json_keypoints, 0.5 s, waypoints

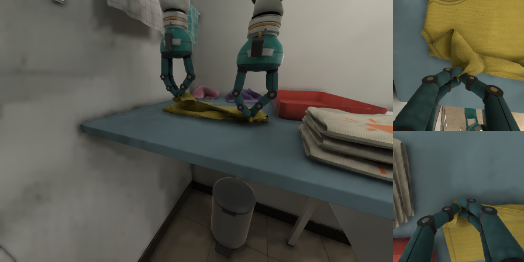R 528 -5 44, -7 1 -100, 11 99 0, 0, tips 0 -7 145, 12 5 147, -12 6 147. L 562 199 79, -1 1 -100, -6 -100 -1, 0, tips 0 10 145, 12 -1 146, -12 -3 146. Base. Head 17 23. Camera 191 27 120, 88 27 -39, 29 -96 0
{"right": {"points": [536.8, -6.2, 163.3, 527.3, -15.0, 43.6, 529.6, 4.9, 43.6], "thumb": [0.0, -6.5, 145.3], "index": [11.5, 4.7, 146.9], "middle": [-11.5, 6.4, 147.1]}, "left": {"points": [563.1, 197.8, 198.7, 561.5, 189.2, 78.7, 562.7, 209.1, 78.9], "thumb": [0.0, 10.1, 145.0], "index": [11.5, -1.1, 146.3], "middle": [-11.5, -2.7, 145.6]}, "base": [0.0, 0.0, 0.000], "head": [0.299, 0.401]}

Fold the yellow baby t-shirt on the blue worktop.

{"right": {"points": [508.2, 0.5, 161.0, 504.3, -9.2, 41.0, 506.6, 10.9, 41.0], "thumb": [0.0, 23.0, 126.1], "index": [11.5, -18.8, 132.9], "middle": [-11.5, -18.8, 132.8]}, "left": {"points": [506.9, 203.7, 191.2, 509.4, 194.7, 71.2, 506.4, 215.1, 71.3], "thumb": [0.0, -18.8, 127.1], "index": [11.5, 22.0, 132.3], "middle": [-11.5, 18.6, 132.9]}}
